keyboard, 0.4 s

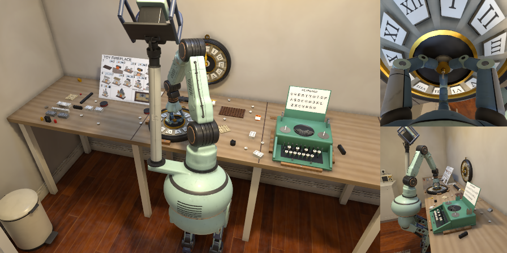R -112 1041 1435, 0 100 1, 36 1 -93, 25, tips 0 -21 133, 17 10 133, -18 10 133. Base. Camera 1858, -1 60 80, 100 2 0

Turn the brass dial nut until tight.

> x18 thumb 0 2 -2 index -6 -3 -3 middle 6 -4 -3
